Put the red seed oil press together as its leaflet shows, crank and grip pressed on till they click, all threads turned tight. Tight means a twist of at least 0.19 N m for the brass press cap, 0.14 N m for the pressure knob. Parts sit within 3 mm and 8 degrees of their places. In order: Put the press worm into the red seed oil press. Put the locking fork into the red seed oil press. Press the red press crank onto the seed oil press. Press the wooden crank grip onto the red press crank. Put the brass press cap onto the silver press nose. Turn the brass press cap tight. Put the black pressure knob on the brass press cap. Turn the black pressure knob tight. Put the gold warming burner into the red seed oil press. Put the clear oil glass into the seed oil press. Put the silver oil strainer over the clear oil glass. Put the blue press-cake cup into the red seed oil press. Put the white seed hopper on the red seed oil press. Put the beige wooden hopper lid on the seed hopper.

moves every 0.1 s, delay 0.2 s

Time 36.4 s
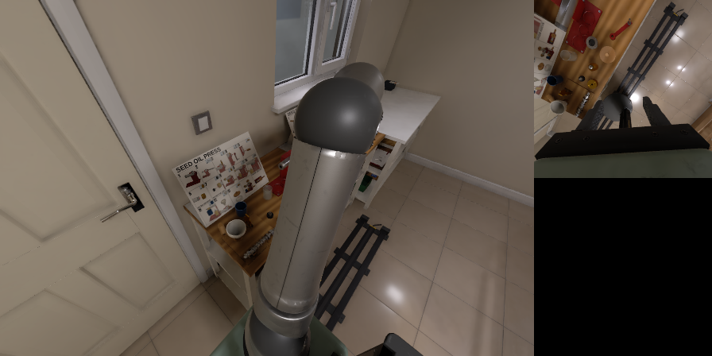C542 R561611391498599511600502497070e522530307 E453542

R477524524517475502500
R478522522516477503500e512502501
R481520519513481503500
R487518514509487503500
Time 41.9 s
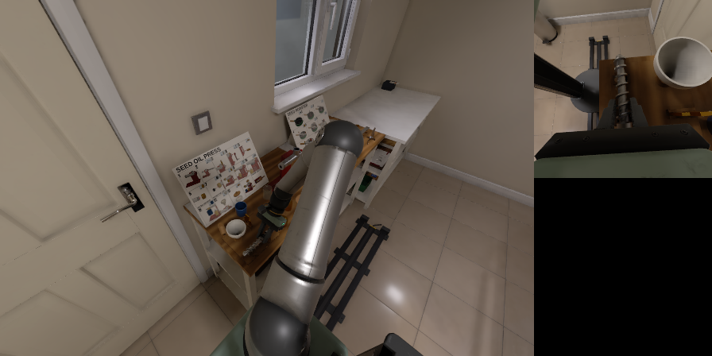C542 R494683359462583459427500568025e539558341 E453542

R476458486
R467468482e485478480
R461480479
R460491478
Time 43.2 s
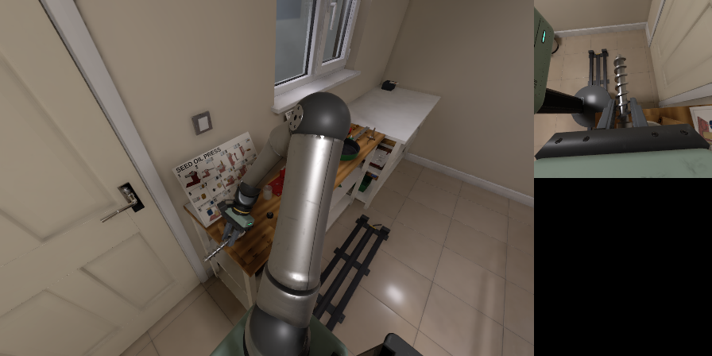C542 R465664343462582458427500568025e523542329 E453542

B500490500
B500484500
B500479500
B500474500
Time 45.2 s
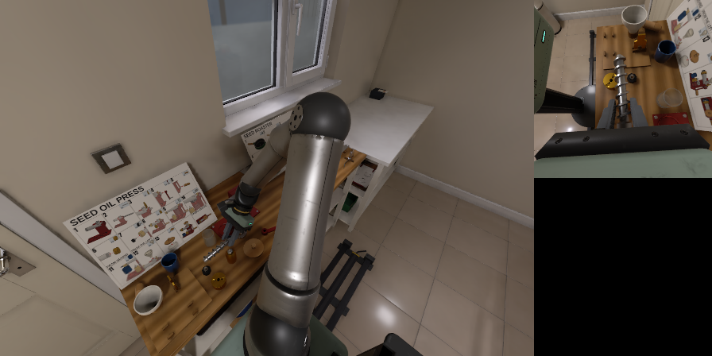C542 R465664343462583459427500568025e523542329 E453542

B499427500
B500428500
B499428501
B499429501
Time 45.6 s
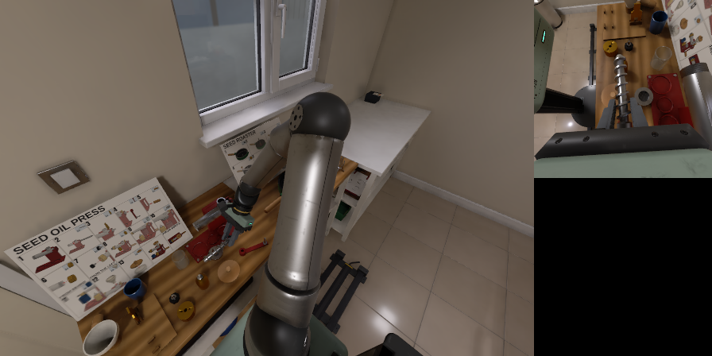C542 R465664343462582458427500568025e523542329 E453542

B500431500
B499434500
B499436500
B500438501
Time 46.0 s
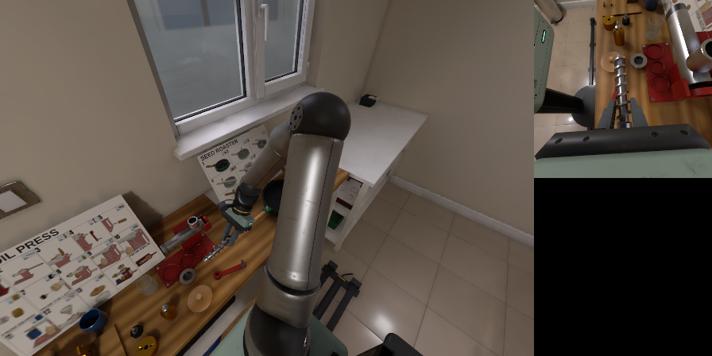C542 R465664343462582458427500568025e523542329 E453542

B499441501
B499444500
B500448500
B499451500
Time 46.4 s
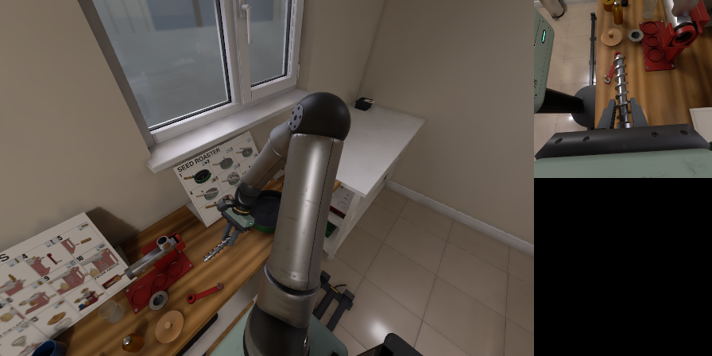C542 R465664344462582459427500568025e523542329 E453542

B499456500
B500461500
B499465500
B499470500
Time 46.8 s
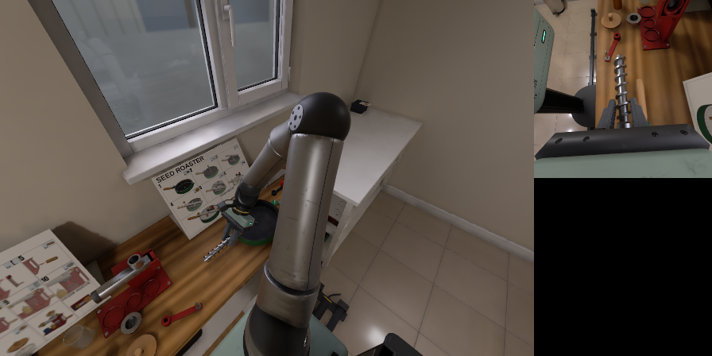C542 R465664343462582458427500568025e523542329 E453542

B500475501
B500480501
B500485500
B500490500
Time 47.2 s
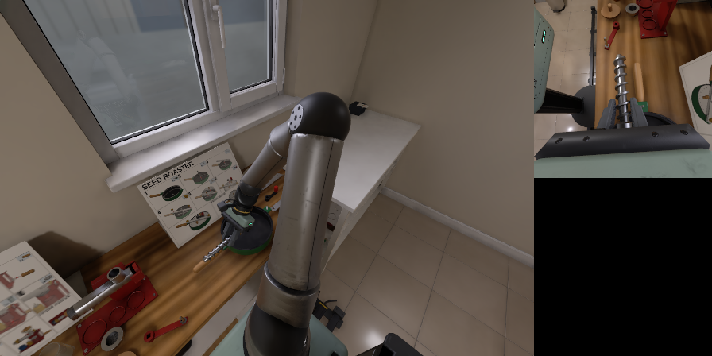C542 R465664343462582458427500568025e523542329 E453542

hold
hold
hold
hold
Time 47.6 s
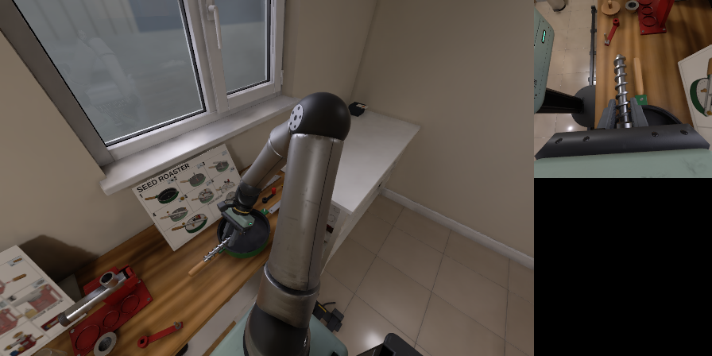C542 R465664343462582458427500568025e523542329 E453542

hold
E504500
E521502
E549505
E582508
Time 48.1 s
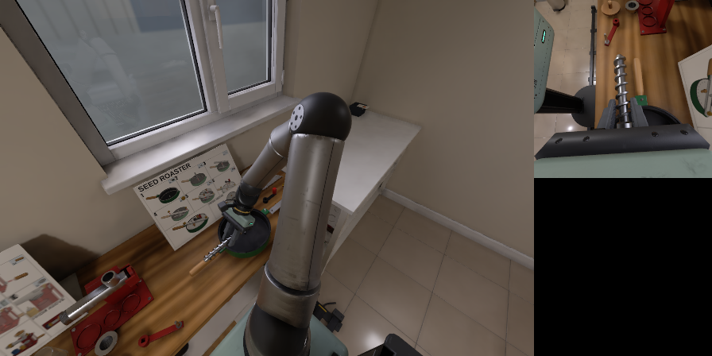C543 R468664344461583459428500570025e526542328 E454542

E611510
E634512
E648513
E652514
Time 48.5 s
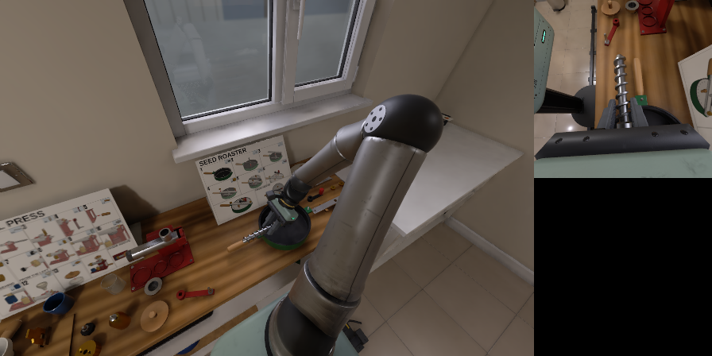C545 R519663348447583479464500593025e564541310 E479544

E645513
E628512
E602509
E569506
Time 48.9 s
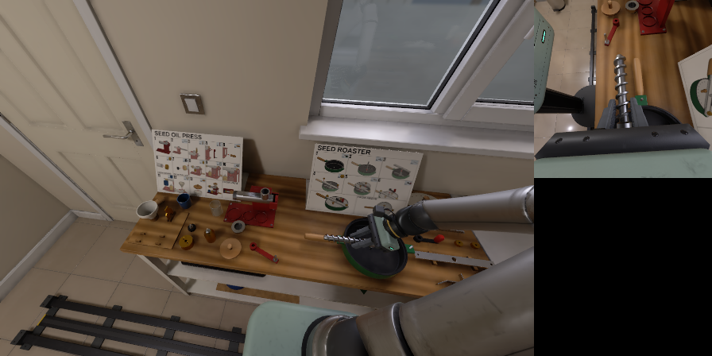C548 R586662315446583515527500596025e600540256 E516548

hold
hold
hold
hold
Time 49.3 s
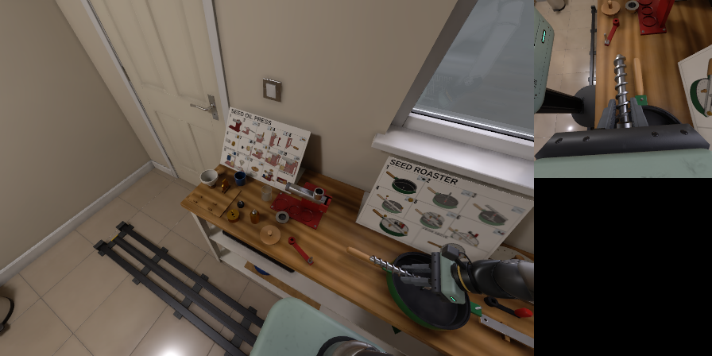C549 R603661293451583527549500587025e603539233 E529549

hold
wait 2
R496498510
R492497522
R488497535
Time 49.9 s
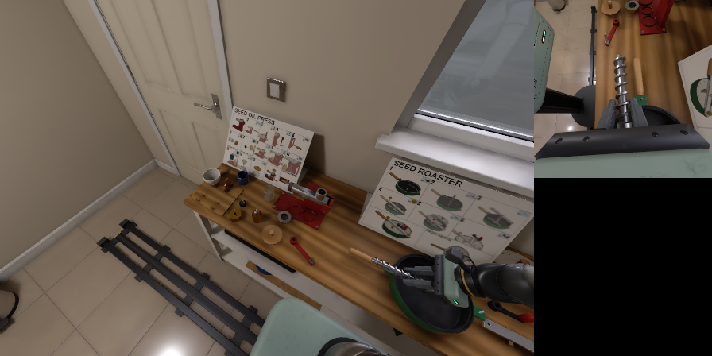C549 R603661294451582528549500587025e603539234 E529549

R485496542
R484495545
R485495546
R484495546
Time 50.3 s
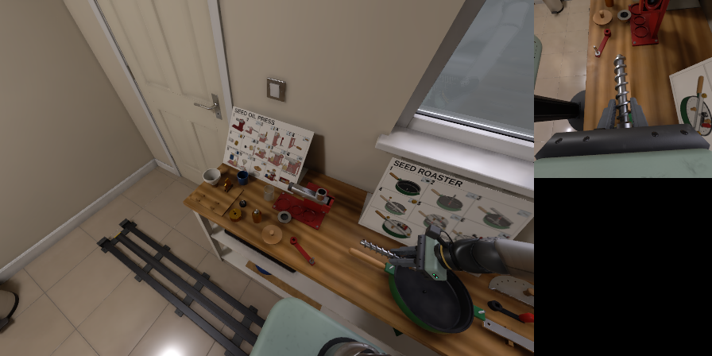C549 R597660311451583527549500587025e604540243 E529549

R484495545501501500500
R485495541e501506523
R486496535e501506520
R487497524e499504515
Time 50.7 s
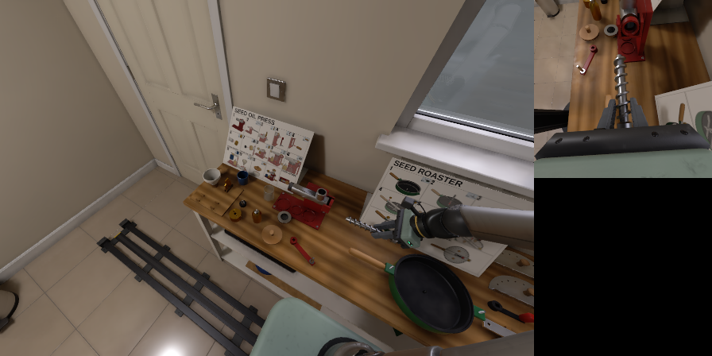C549 R590658331451583528550500587025e604543255 E529549

R488498514e498502509
R493498505e499501504
R498499501e500500501
R500499500e500500500
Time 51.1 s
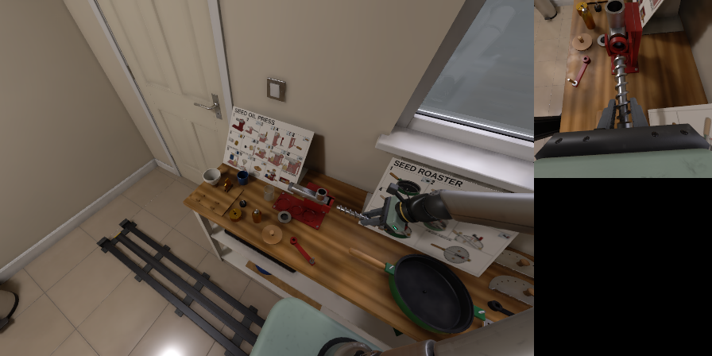C549 R585658338451583528550500587025e604544260 E529549

Re501501499
hold
hold
R496499502
R491499504
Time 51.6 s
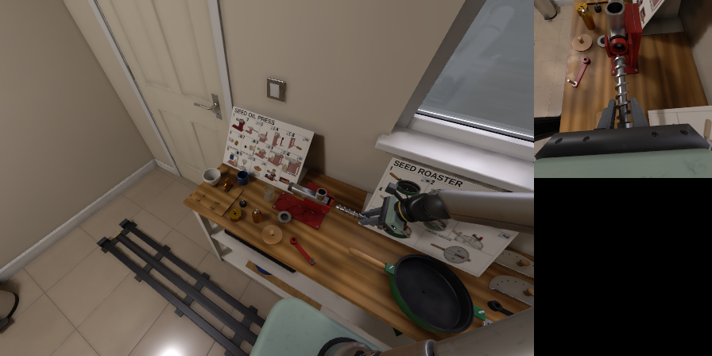C549 R585658338451583528550500587025e604544260 E529549

R489499506
R489499506
R488499507
R485499508
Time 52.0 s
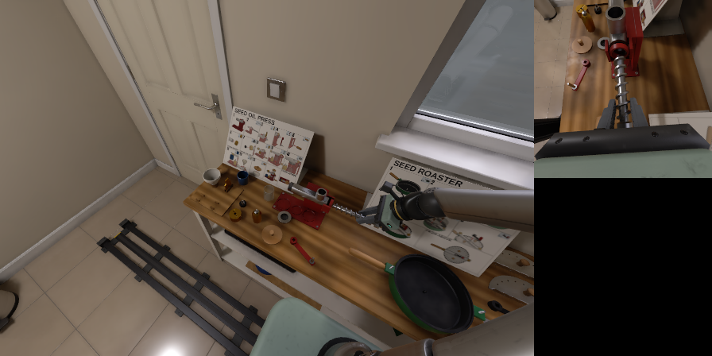C549 R581658340451583528550500587025e602543262 E529549

R482500510
R479500512
R477500513
R477499513
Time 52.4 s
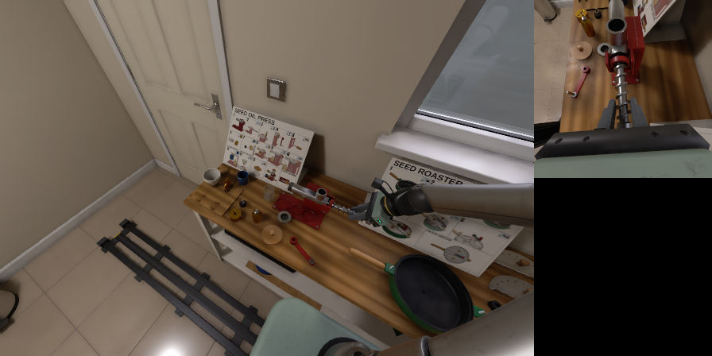C549 R574658344451582528550500587025e600543267 E529549

R480500511
R484501509
R491501505
hold
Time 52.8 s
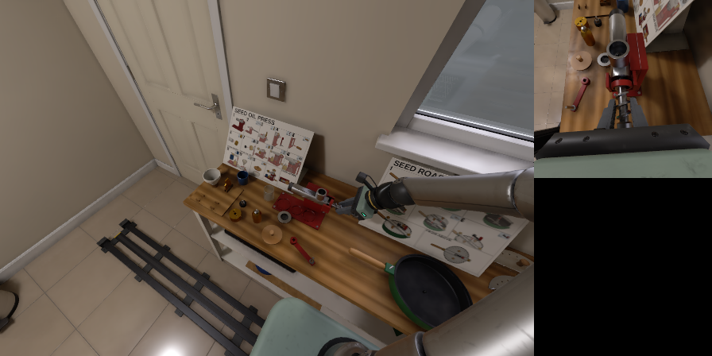C549 R565658350451582528550500587025e597544271 E529549

hold
R500501500499500500510
R500501500499500500509
hold
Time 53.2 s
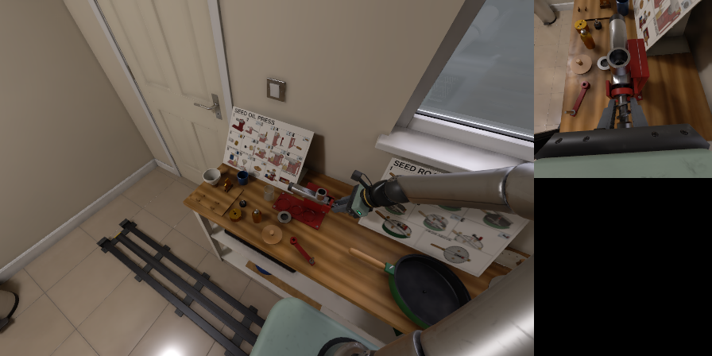C549 R563658351451582528550500587025e597544272 E529549

hold
R502500499
R511500494e506501492
R521500487e510500485
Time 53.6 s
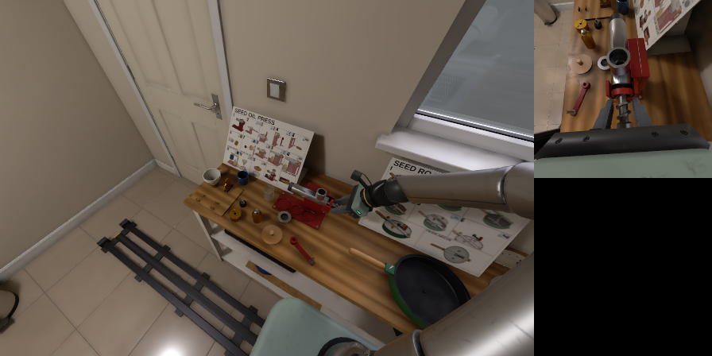C549 R564658350451583528550500587034e597544272 E529549

R530499482
R532499481
R527500485
R519501489
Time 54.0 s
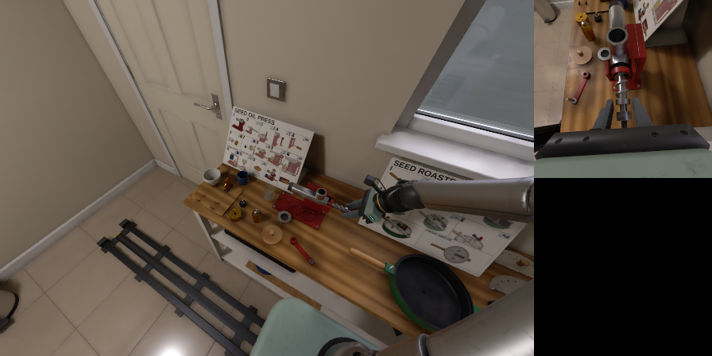C549 R575658343451583528550500587034e601543265 E529549

R509501494
R503500498
hold
R500500501500500500466
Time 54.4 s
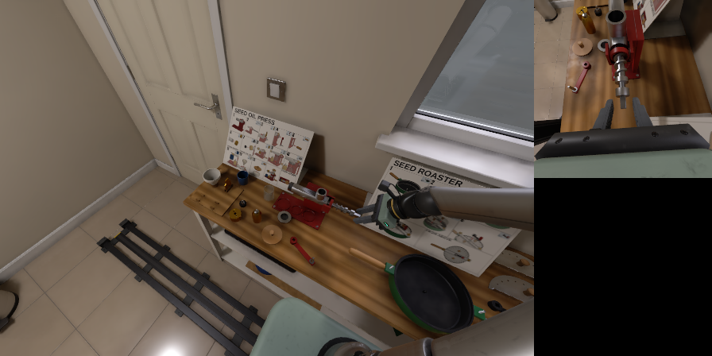C549 R580658340451582528550500587034e602543262 E529549

hold
R500500500
hold
R498500501
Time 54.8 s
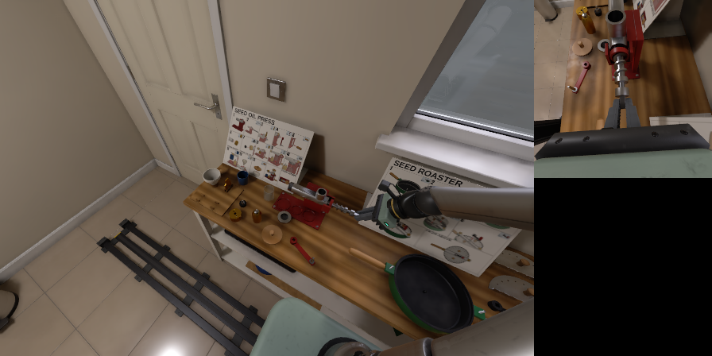C549 R580658341451582528550500587009e603544262 E529549

R491500505
R482500510
R476500514
R475500514
R476500513
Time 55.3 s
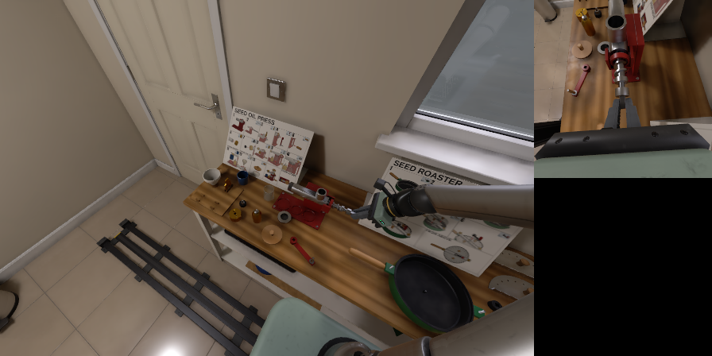C549 R575658344451583528550500587009e600543266 E529549

R479500512
R485500509
R491500505
R496500502
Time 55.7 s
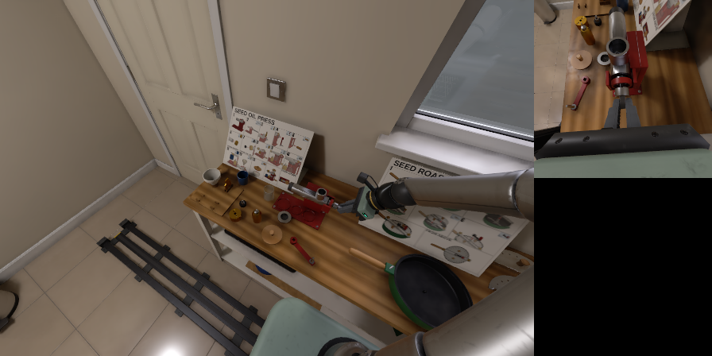C549 R565658349451583528550500587009e597543271 E529549

hold
hold
R498500501500500500518
hold
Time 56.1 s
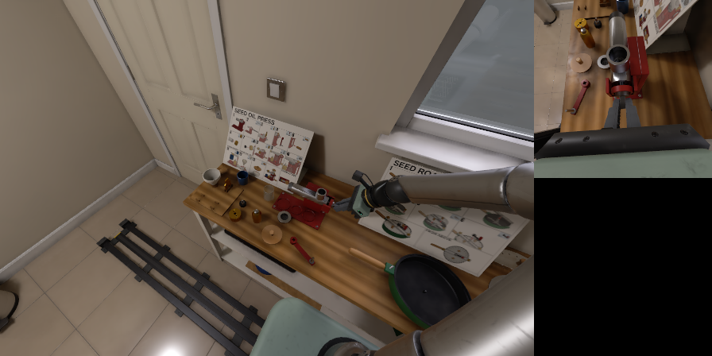C549 R564658350451583528550500587009e597543272 E529549

hold
hold
hold
hold
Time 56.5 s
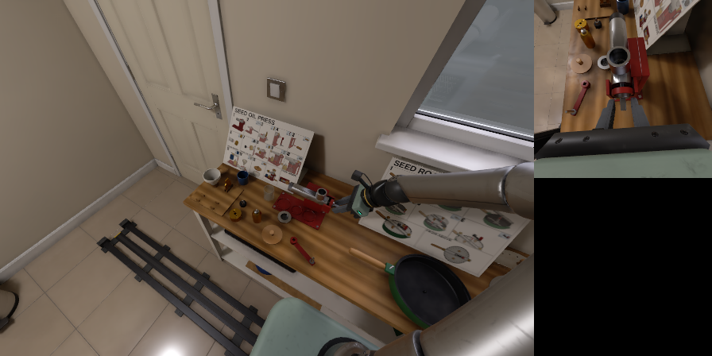C549 R564658350451583528550500587027e597543272 E529549

R506491496e501496490
R510480494500500500503
R501472497
R487469504
R473467511
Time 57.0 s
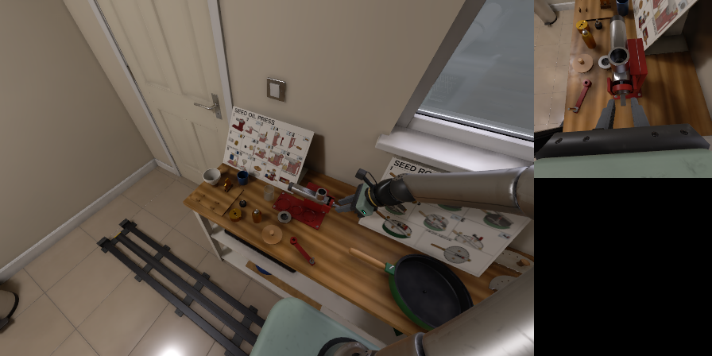C549 R566652349451583528550500587030e594539267 E529549

R463468516500500500505
R458469519
R458470519
R456473519
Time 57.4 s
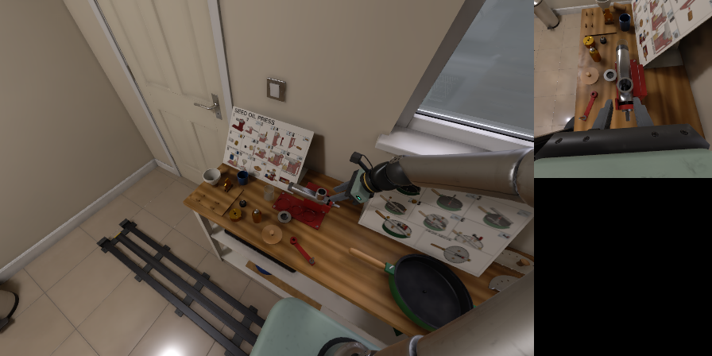C549 R553638354451583528550500587035e581533266 E529549

R454478520501500501504
R452484521e487501514
R451490521
R450495522
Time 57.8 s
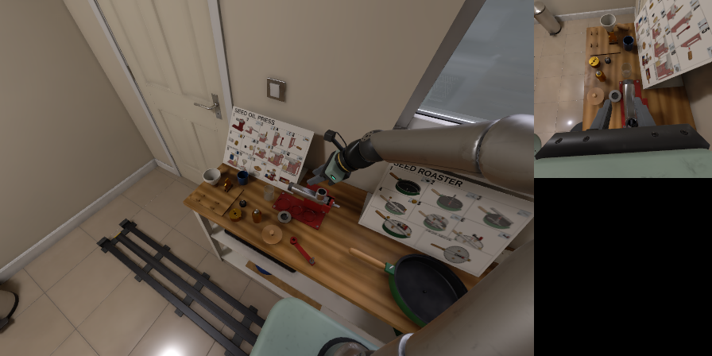C549 R533627363451582528550500587039e572531271 E529549

R450498522
R450502522
R451505522
R451512521
